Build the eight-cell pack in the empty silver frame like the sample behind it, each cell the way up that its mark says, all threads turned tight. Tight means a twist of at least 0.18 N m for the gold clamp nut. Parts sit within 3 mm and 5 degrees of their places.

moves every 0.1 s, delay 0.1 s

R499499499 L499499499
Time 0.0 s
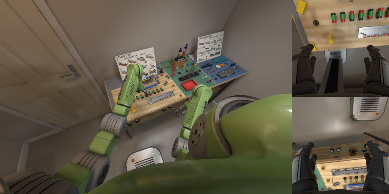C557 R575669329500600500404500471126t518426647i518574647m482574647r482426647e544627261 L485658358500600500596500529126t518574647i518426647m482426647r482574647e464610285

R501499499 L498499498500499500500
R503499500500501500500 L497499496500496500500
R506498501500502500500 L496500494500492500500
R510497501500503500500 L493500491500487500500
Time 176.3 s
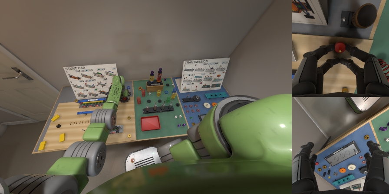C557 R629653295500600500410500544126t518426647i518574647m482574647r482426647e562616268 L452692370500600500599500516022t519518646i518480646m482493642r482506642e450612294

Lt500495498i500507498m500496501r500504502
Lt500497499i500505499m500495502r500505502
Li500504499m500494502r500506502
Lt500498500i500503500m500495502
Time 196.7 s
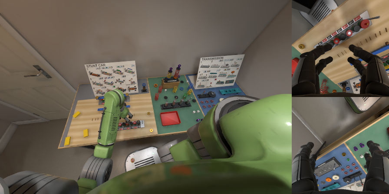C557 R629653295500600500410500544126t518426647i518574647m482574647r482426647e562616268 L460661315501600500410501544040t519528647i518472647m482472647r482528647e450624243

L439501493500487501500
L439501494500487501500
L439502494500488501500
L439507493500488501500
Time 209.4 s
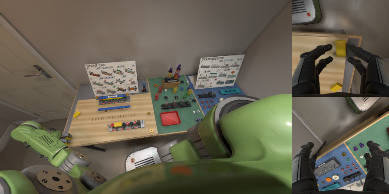C557 R630653295500600500410500544126t518426647i518574647m482574647r482426647e563616268 L356685282501600500401501487040t519528646i518472647m482472647r482528647e424627246

Le503484498
hold
hold
L501501500501497500500
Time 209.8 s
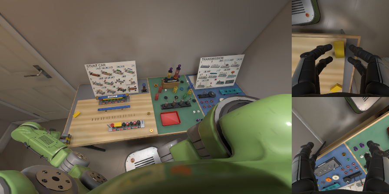C557 R629653295500600500410500544126t518426647i518574647m482574647r482426647e562616268 L356685282500600500401500487040t519528646i518472647m482472647r482528647e423626246

L501502500501495500500
L502504500500494500500
L502506501500494500500
L501509500500495500500
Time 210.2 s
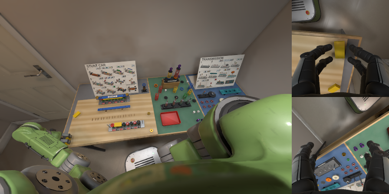C557 R629653295500600500410500544126t518426647i518574647m482574647r482426647e562616268 L356686282500600500402500481040t519528646i518472647m482472647r482528647e424627246

L500510499
L500508499
L500505499
L500502500
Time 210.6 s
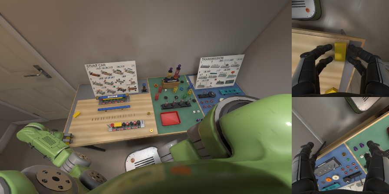C557 R629653295500600500410500544126t518426647i518574647m482574647r482426647e562616268 L356690282500600500403500477040t519528646i518472647m482472647r482528647e424629246

hold
hold
Lt500498501i500503500m500503500r500497500
Lt500496501i500505500m500506500r500495500
Lt500495500i500505500r500495500
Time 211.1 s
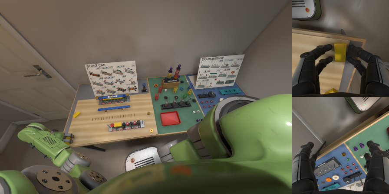C557 R629653295500600500410500544126t518426647i518574647m482574647r482426647e562616268 L356691282500600500403500477039t519528646i518472647m482472647r482528647e424629246

Lt500494500i500505500m500506500r500495500
Lt500496499i500505499m500505499r500495499
Lt500489497i500515495m500515495r500485495
Lt500486494i500521492m500521491r500479492
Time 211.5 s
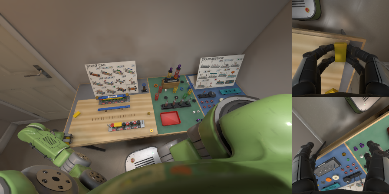C557 R629653295500600500410500544126t518426647i518574647m482574647r482426647e562616268 L356691282500600500403500477028t519522647i518478647m482478647r482522647e424629246

Lt500487495i500518493m500518493r500482493
Lt500489496i500516494m500516494r500484494
Li500515495
hold
L501499499500499500500
L505493502500498500500
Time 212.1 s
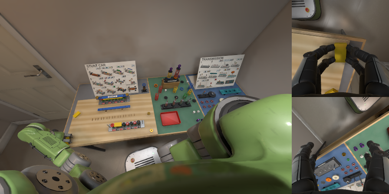C557 R629653295500600500410500544126t518426647i518574647m482574647r482426647e562616268 L356691282500600500403500477024t519520646i518480646m482480646r482521646e424629246

L511485506500496500500
L521473512500492500500
L531462518500488500500
L541457524500485500500
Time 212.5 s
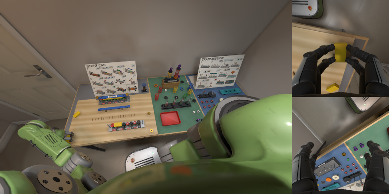C557 R629653295500600500410500544126t518426647i518574647m482574647r482426647e563616268 L362685285500600500405500470024t519520646i518480646m482480646r482521646e427628245

L547458529500482499500
L550468530500481499500
L550480530500481499500
L552491528500480498500
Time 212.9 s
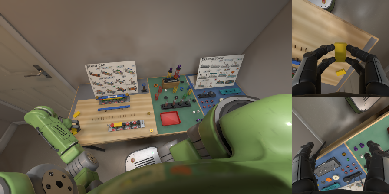C557 R629653295500600500410500544126t518426647i518574647m482574647r482426647e562616268 L380668297499600500415499447024t519520646i518480646m482480646r482521646e435625246

L553498524500480498500e515502498
L555501517500481499500e517502492
L557500511501481499500e517500488
L559500506501481499500e515500486
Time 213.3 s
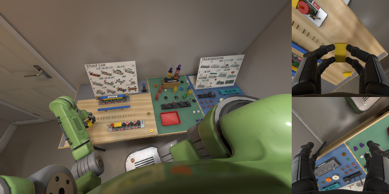C557 R629653295500600500410500544126t518426647i518574647m482574647r482426647e562616268 L404666308499600499435499424024t519520646i518480646m482480646r482521646e442626245

Re500501500 L559500503500481499500e513499486
L558500502500480499500
L559500502500480499500
L559501501500481498500
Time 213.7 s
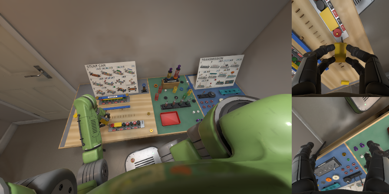C557 R629654295500600500410500544126t518426647i518574647m482574647r482426647e562617268 L429666311499600500459499409024t519520646i518480646m482480646r482521646e447626239

L558502501500481498500
L558504501500481499500
L557507501500481499500
L551514501500483499500
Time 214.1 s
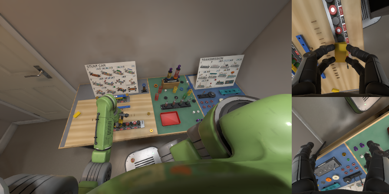C557 R629654295500600500410500544126t518426647i518574647m482574647r482426647e562617268 L455667311499600500487500401024t519520646i518480646m482480646r482521646e450630239

L542520501500486499500
L528519501501490499500
L517513500501494499500
L508506499
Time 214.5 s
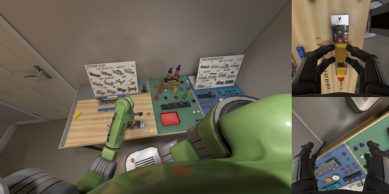C557 R629654295500600500410500544126t518426647i518574647m482574647r482426647e562617268 L473674312499600500509500400024t519520646i518480646m482480646r482521646e452637242

hold
L499500499500500499500
L499500499
hold
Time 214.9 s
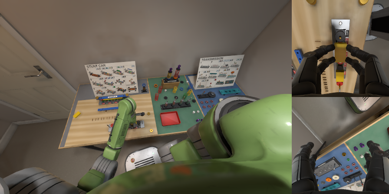C557 R629654295500600500410500544126t518426647i518574647m482574647r482426647e562617268 L475676312500600500511500401024t519520646i518480646m482480646r482521646e453638243

L499501499
L499502500
L499504500
L499505499
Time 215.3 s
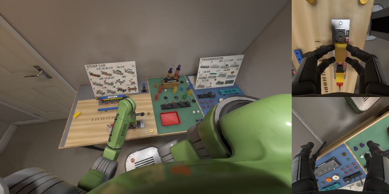C557 R629654295500600500410500544126t518426647i518574647m482574647r482426647e562617268 L475676312500600500511500401024t519520646i518480646m482480646r482521646e452638243

L499505499
L499505499
L500504499
L500503499
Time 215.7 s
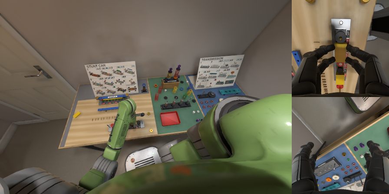C557 R629654295500600500410500544126t518426647i518574647m482574647r482426647e562617268 L475679312500600500511500401024t519520646i518480646m482480646r482521646e452639242

L499501499
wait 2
Lt500492497i500512496m500512496r500488496
Lt500497499i500504499m500504499r500496499
Lt500501500i500499500m500499500r500501500
Lt500501500i500499500m500499500r500501500
Lt500502500i500498500m500498500r500502500
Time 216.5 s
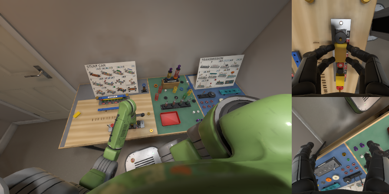C557 R629654295500600500410500544126t518426647i518574647m482574647r482426647e562617268 L475680312500600500511500401027t519522646i518478646m482479646r482522646e452640242

Lt500502500i500498500m500498500r500502500
Lt500502500i500498500r500502500
Li500498500m500498500
Lt500502500i500498500m500498500r500501500
Lm500498500r500501500
L499498499
L498492499
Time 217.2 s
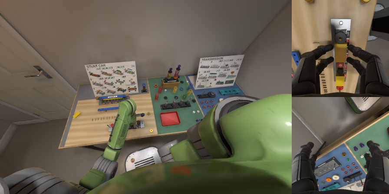C557 R629654295500600500410500544126t518426647i518574647m482574647r482426647e562617268 L475679312500600500511500401035t519526646i518475646m482475646r482525646e452640242

L495486500500502500500t500502500i500497500m500497500r500503500
L487480501500507500500
L476478503500512500500
L462485506500519500500
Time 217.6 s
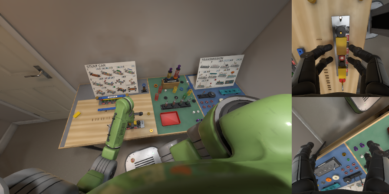C557 R629654295500600500410500544126t518426647i518574647m482574647r482426647e562617268 L471673313500600500503500400039t519527646i518472646m482472646r482527646e452637243

L451494508500526500500
L444499509500530500500
L441500510500531501500
L440500510500531501500
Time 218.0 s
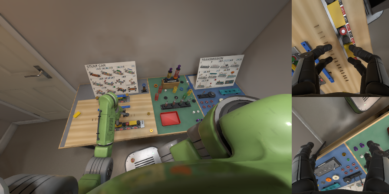C557 R629654295500600500410500544126t518426647i518574647m482574647r482426647e562617268 L450670317501600500465500406040t519528646i518472646m482472646r482528646e449632244

L440500511500532501500
L439500510501532501500
L439500510501532501500
L440500510501532501500
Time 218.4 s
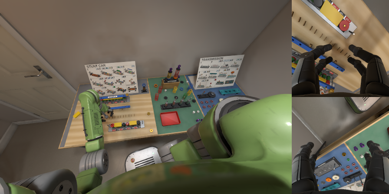C557 R629654295500600500410500544126t518426647i518574647m482574647r482426647e562617268 L423670321501600500425501433040t519528646i518472646m482472646r482528646e444628249

L440500511500532501500
L439499511500532501500
L439499511501532501500
L440501510501532501500
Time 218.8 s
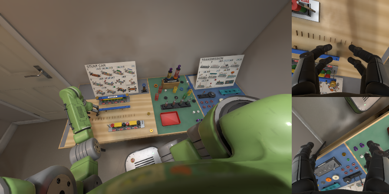C557 R629654295500600500410500544126t518426647i518574647m482574647r482426647e562617268 L397670326501600499403501476040t519528646i518472646m482472646r482528646e435623259

L440504510501532501500
L440512510501532501500
L441521511501531502500
Re500501500 L447527510502528501500e465476521
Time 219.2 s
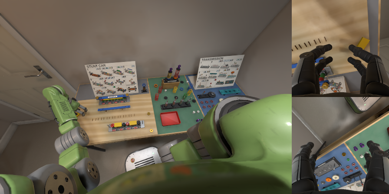C557 R629654295500600500410500544126t518426647i518574647m482574647r482426647e562617268 L371674331501600499403502524040t519528646i518472646m482472646r482528646e420617270

L456530509502523501500
L470523506502516502500
L482514503501510502500
L492506502
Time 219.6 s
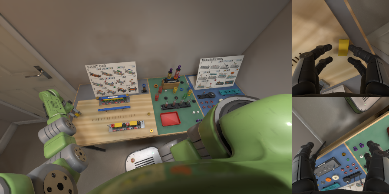C557 R630655295500600500410500544126t518426647i518574647m482574647r482426647e563618268 L355686333501600499415501552040t519528646i518472646m482472646r482528646e407609278

L499501501501501501500
hold
hold
hold
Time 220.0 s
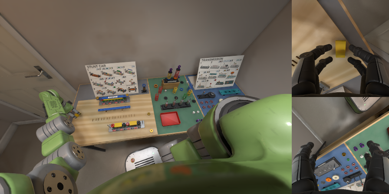C557 R629655295500600500410500544126t518426647i518574647m482574647r482426647e562618268 L353687334500600500416500554040t519528646i518472646m482472646r482528646e404608279

hold
L500503499e500508500
L500506499e500509500
L500509499e499503501
L500510499
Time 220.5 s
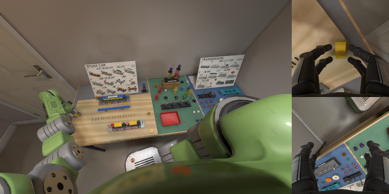C557 R630653295500600500410500544126t518426647i518574647m482574647r482426647e563617268 L353687334500600500416500554040t519528646i518472646m482472646r482528646e405609279

L501509498500499500500
L501505499
L500502500
hold
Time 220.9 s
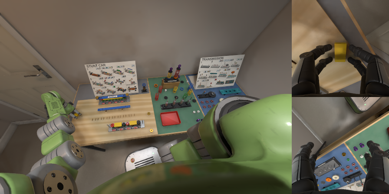C557 R629653295500600500410500544126t518426647i518574647m482574647r482426647e563617268 L353691334500600500415500553040t519528646i518472646m482472646r482528646e404609280

hold
Lt500498500i500502500m500502500r500498500
Lt500496500i500504500m500505500r500496500
hold
Lt500496500i500504500m500505500r500496500
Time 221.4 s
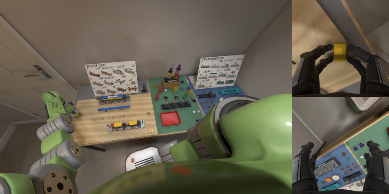C557 R629653295500600500410500544126t518426647i518574647m482574647r482426647e563617268 L353691334500600500415500553035t519525646i518474646m482474646r482526646e404608280

Lt500496500i500504500m500505500r500496500
Li500504500r500496500
Li500504499m500504499r500496499
Lt500491497i500514495m500514495r500486495
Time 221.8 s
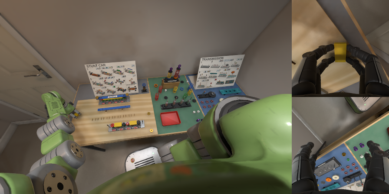C557 R629653295500600500410500544126t518426647i518574647m482574647r482426647e563617268 L353691334500600500415500553028t519522646i518477646m482478647r482522646e404608280

Lt500484494i500523491m500524490r500476491
Lt500484493r500477491
Lt500485494i500520492m500521491r500479491
Lt500487495i500519493m500520492r500480493
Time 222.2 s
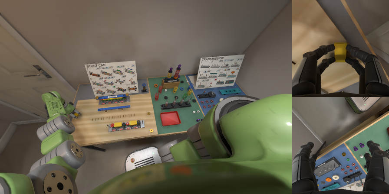C557 R629653295500600500410500544126t518426647i518574647m482574647r482426647e563617268 L353691334500600500415500553024t519520646i518480645m482480646r482521646e404608280

Lr500481493
Li500518493
Lt500488496i500518494m500519493
L501499499r500482494
hold
Li500517494
Lm500518493
hold
Lt500489496i500516495m500517494r500483494
L504495498500501500500
L509489497500502500500
